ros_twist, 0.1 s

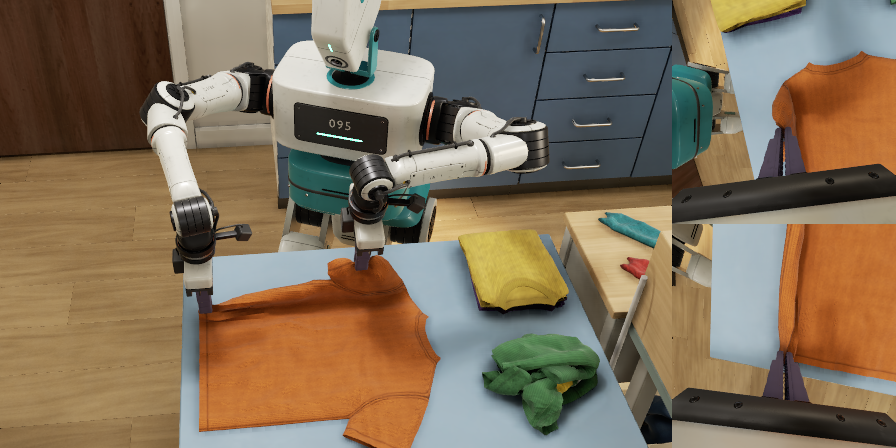R 554 -152 864, -14 -6 -99, 91 38 -15, 4. L 422 121 933, -22 -9 -97, 90 37 -23, 5. Base. Camera 1548 369 2037, -73 -19 -66, -27 96 2

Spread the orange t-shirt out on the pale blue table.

right_twist: {linear: {x: 0.010, y: 0.007, z: 0.002}, angular: {x: -0.02, y: 0.06, z: 0.00}}
right_gripper: {position: 0.001}
left_twist: {linear: {x: 0.057, y: 0.021, z: 0.005}, angular: {x: -0.07, y: 0.08, z: 0.00}}
left_gripper: {position: 0.007}
cmd_vel: {linear: {x: 0.000, y: 0.000}, angular: {z: 0.00}}
